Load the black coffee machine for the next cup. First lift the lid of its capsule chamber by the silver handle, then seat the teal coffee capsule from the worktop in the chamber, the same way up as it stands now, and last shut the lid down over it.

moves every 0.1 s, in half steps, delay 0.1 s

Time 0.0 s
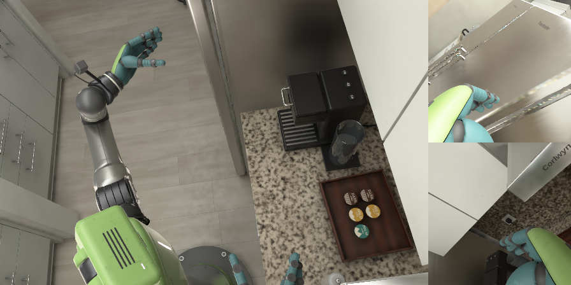C565 R496684270499506600598520500096t515488623i521606624m504606625r487607622l472604602e510726167 L437688404598498520520488403096t515512623i521394624m504394625r487393622l472396602e360759399

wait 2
Li501500500r500511501l500502501
Li502500500m501500500r500542494l502524507
Li502500500m502500500r502564467l506554496
Lr503551448l507561468
Ll505539455
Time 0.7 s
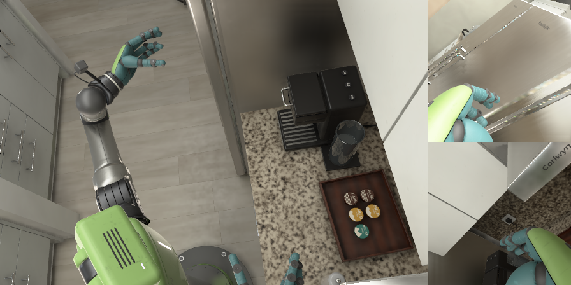C565 R496684270499506600598520500096t515488623i521606624m504606625r487607622l472604602e510726167 L437688404598498520520488403096t515512623i523395624m505394625r488450603l476437606e360759399

Lr501504479l501511465
Ll500499483
Li501502501r500499495
L508502495502502500500t500494501i501509501m500506500l501500497
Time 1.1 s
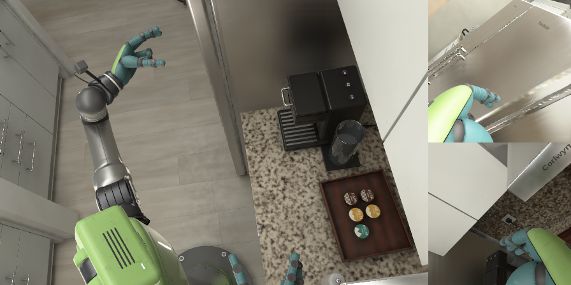C565 R496684270499506600598520500096t515488623i521606624m504606625r487607622l472604602e510726167 L437688404598498520520488403096t515512623i523394624m506394625r490461570l478461562e360759399

L517504490508506501500t500489501i500514501m500512500
L530508483515512505500t500489501i500512500m500512500r500500499
L546510473521518504500t500488500i500510500m500512500
L553512470524520504500t500487500i500511500m500512500
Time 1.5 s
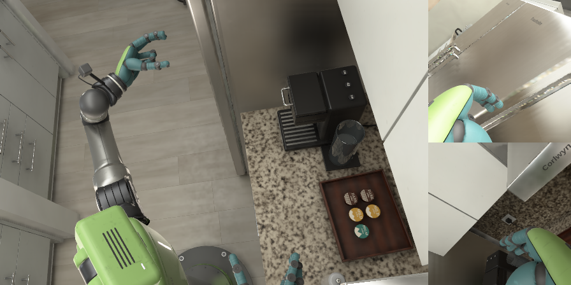C565 R496684270499506600598520500096t515488623i521606624m504606625r487607622l472604602e510726167 L443689400599499511511498401076t515500624i524410625m506407625r490460566l479461560e360761398

L558512474527522505500t500487500i500512500m500512500
L562514478529522505500t500487500i500511500m500512500
L561516484530520503500t500489500i500512500m500512500
L561522488530520503500t500490500i500512500m500512500
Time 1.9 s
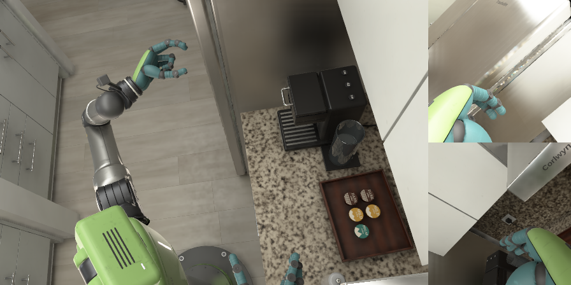C565 R496684270499506600598520500096t515488623i521606624m504606625r487607622l472604602e510726167 L457693394600502495495520402045t515484624i524425626m506423625r490460566l479461560e360764397

L559530492530518503500t500491500i500506500m500511500
L559542492532516503500t500492500i500505500m500505500e487520487
L555550490534516503500t500497500m501504500e484518486
L551560489534514503500t500497500
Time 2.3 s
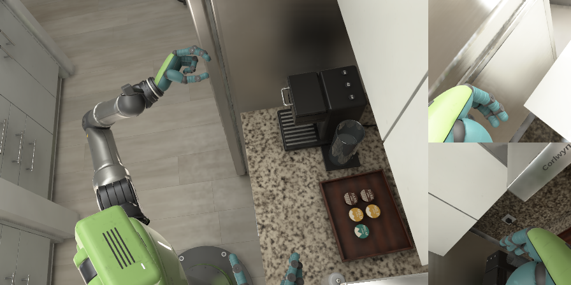C565 R496684270499506600598520500096t515488623i521606624m504606625r487607622l472604602e510726167 L468700392599506484483540410027t515475624i524433626m506432625r490460566l479461560e357768395

L547568487534510503500t500495499i500504499m500504499r500500499l500500499
L541568484534508503500t500498500i500500499m499500500
L536570480536506502500i500499500m500499500
L532568481535502504500e497522488
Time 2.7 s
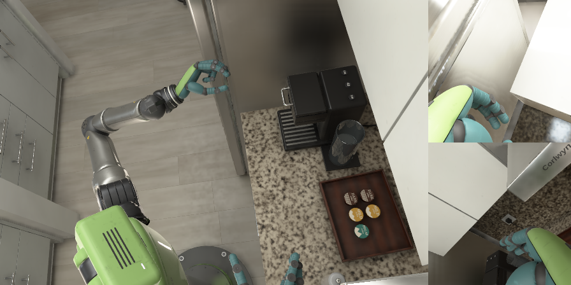C565 R496684270499506600598520500096t515488623i521606624m504606625r487607622l472604602e510726167 L479717388597514479475565428023t515472624i524435625m506434625r490460566l479461559e356774392

L528564481535500506500r500500501l500500501
L529562489535498506500
L530554499535498506500
L533550505535496508500
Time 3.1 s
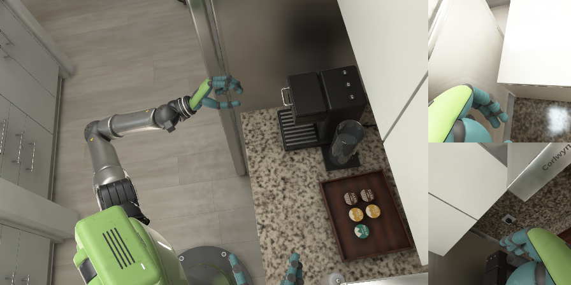C565 R496684270499506600598520500096t515488623i521606624m504606625r487607622l472604602e510726167 L486731386596523485473581447024t515472624i524433625m507433625r490460566l479461560e357778390

L535548510535494510500
L540546518533492511500
L541542524533492513500
L541540526533490513500
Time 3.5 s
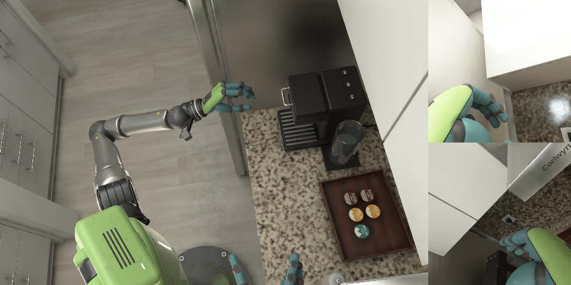C565 R496684270499506600598520500096t515488623i521606624m504606625r487607622l472604602e510726167 L493740389595531496469589466024t515473624i524434625m507433625r490460567l479461560e362778393

L541538526533490513500
L539536526531490513500e524472522
L537534526530490515500e524470522
L532530521526490513500e524478518
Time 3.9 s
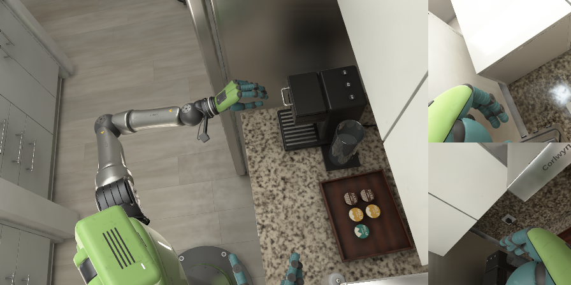C565 R496684270499506600598520500096t515488623i521606624m504606625r487607622l472604602e510726167 L502750396590541514460591489024t515473624i524434625m507433625r490460567l479461560e368773397

L526522515519494510500
L515514511511496505500
L505506506504498502500
hold
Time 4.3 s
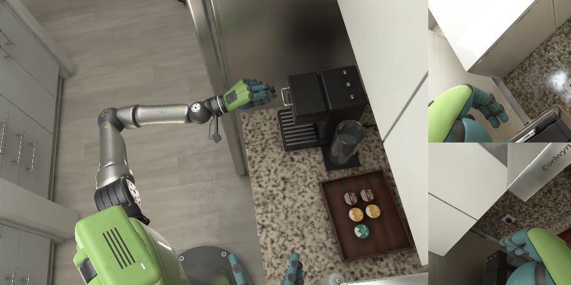C565 R496684270499506600598520500096t515488623i521606624m504606625r487607622l472604602e510726167 L506753399588543521457590496024t515473624i524434625m507433625r490460567l479461560e371772399

hold
L504502500
L518510502
L533520505
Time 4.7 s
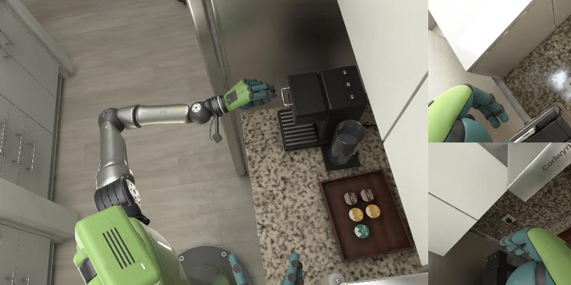C565 R496684270499506600598520500096t515488623i521606624m504606625r487607622l472604602e510726167 L507754399588543521456590496024t515473624i524434625m507433625r490460567l479461560e372773399

L539524504
L539522504t500497500i500503500m500503500
L535518504t500495500i500505500m500505500
L527514505t500495500i500506500m500505500
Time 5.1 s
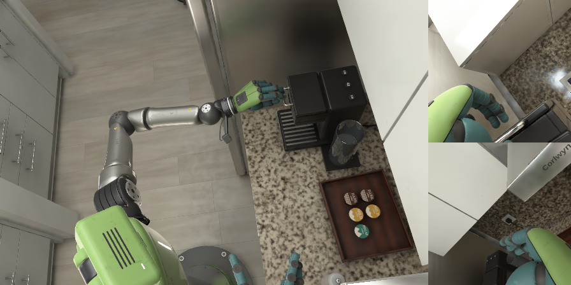C565 R496684270499506600598520500096t515488623i521606624m504606625r487607622l472604602e510726167 L516759400588543521457590496019t515470624i524436626m507436625r490460567l479461560e381779398

L515508505t500495500i500506500m500505500
Lt500496500i500506500m500505500
Lt500496500i500506500m500505500
Lt500495500i500506500m500505500
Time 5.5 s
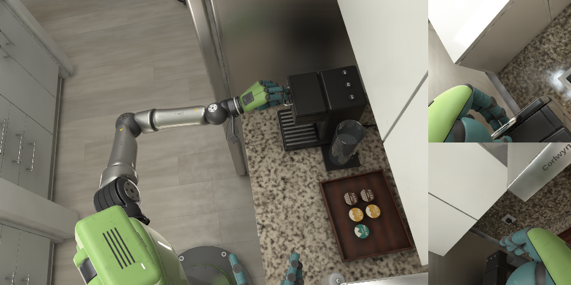C565 R496684270499506600598520500096t515488623i521606624m504606625r487607622l472604602e510726167 L518760401588543521457590496008t515465624i524442626m507441625r490460567l479461560e383780398

Lt500495500i500506500m500505500
Lt500495500m500505500
Lt500495500m500505500
L500498500t500492497i498506498m499503498r500500499l500500499
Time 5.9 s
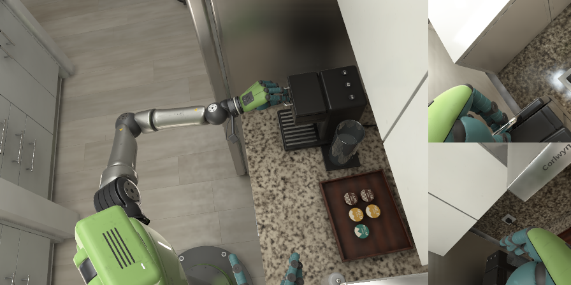C565 R496684270499506600598520500096t515488623i521606624m504606625r487607622l472604602e510726167 L518760401588543521457590496000t515461625i525447626m507448626r490460567l479461560e383780398

L502496500t502478490i496513494m499509494r500500497l500500497
L502492502t505465480i494520490m498515490l501500497
L500486502t506463478i495519490m499515490r500500497
L500480500t505463478m498513492r500500497l501499497
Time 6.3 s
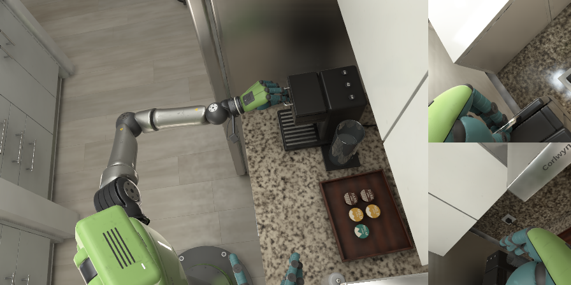C565 R496684270499506600598520500096t515488623i521606624m504606625r487607622l472604602e510726167 L518760401587544521456590496000t515459624i523452624m506452623r490460564l479461557e383780398

L498474500i495516492r500500497
L498468500m499511493r500500497
L496472500i495518491m498512492r500500497l500500498
L500490500t505467481l500500498
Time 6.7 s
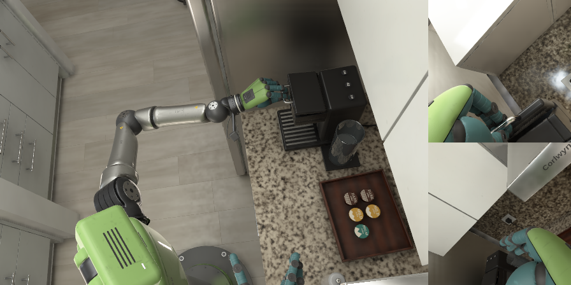C565 R496684270499506600598520500096t515488623i521606624m504606625r487607622l472604602e510726167 L519756401588543521457590496000t516456623i524450625m506453622r490460560l479460555e384777400

L498498498r500499497l500500498
Li494520490l500499498
hold
L498500498500500502500t503474487i495516493m498509495
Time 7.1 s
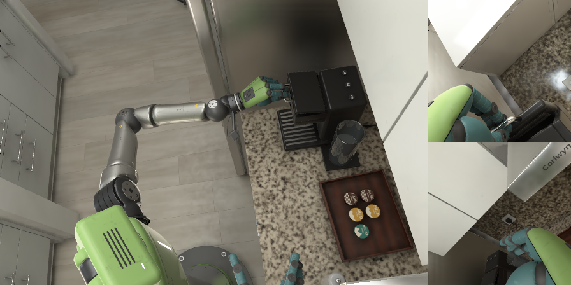C565 R496684270499506600598520500096t515488623i521606624m504606625r487607622l472604602e510726167 L519755401588543521457590496000t516456623i524450625m506453622r491459557l479459552e384776400

L502488498501500506500t501491497i498506498m499503499l500500501
L504474496499502510500t499500500i500499500m500499500r500500501l500501501
L506468495499502510500t500500499i499498500
L508468497499500510500t500500499i500497500m500498499
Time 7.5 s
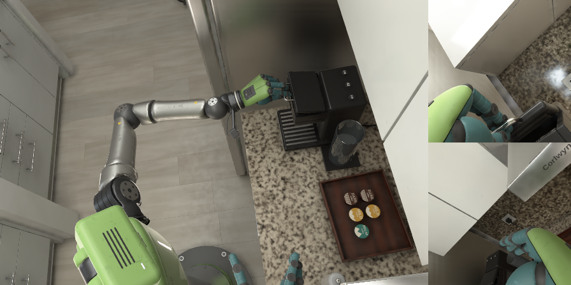C565 R496684270499506600598520500096t515488623i521606624m504606625r487607622l472604602e510726167 L520750401585548521452587495000t516460624i524449626m507452623r491459558l478460552e385767403

L510466499499500512500t500500499i500497500m500498500
L510464501499500512500t500505500i500491500m501492501r500500502l500500502
L514462503497500512500t499513500i500487500m500485502r500501504l500500503
L519456504497500514500t499515500i500488500m500486502l500501503
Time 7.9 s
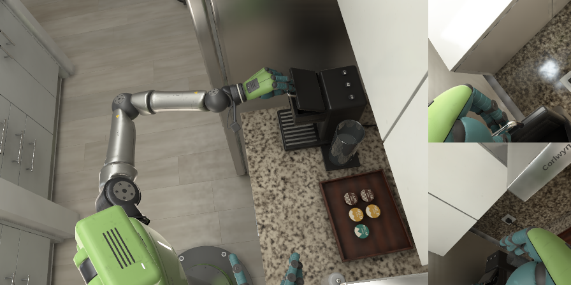C565 R496684270499506600598520500096t515488623i521606624m504606625r487607622l472604602e510726167 L522743401580556520444583494010t516468624i524441625m507444623r491459560l478460554e389757406

L528448503498502518500t499512500i500493500r499500504l500500502
L537444504496502521500t499507499m499496501r499499503l500500502
L545444503494502521500r500499503
L551448505496504521500t499498499r500500502l500500502
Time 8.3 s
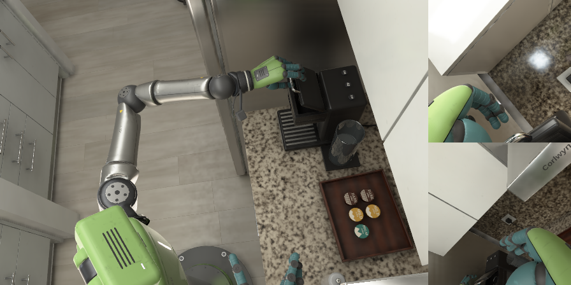C565 R496684270499506600598520500096t515488623i521606624m504606625r487607622l472604602e510726167 L530733402572568517432573493033t515483624i524434625m506434625r490459564l478460557e401749407

L555456504496504521500t499495500
L557464504496502519500t499493500r500501501
L549474503497500514500t499491500l501500501e565468487
L534484503499500508500t499491500
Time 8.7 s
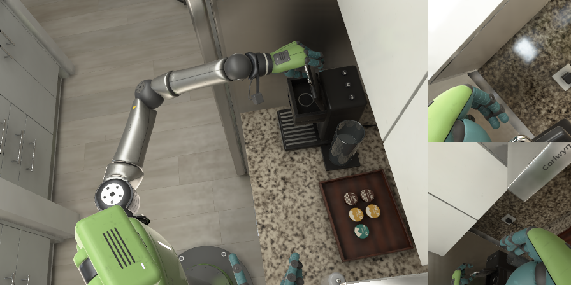C565 R496684270499506600598520500096t515488623i521606624m504606625r487607622l472604602e510726167 L541726403562578514423563492032t514481624i524434625m506434625r490460566l478460558e418742405

L516490500t500490500
L504496500500500502500t500490499l500501501
Lt501490499
Lt501490498
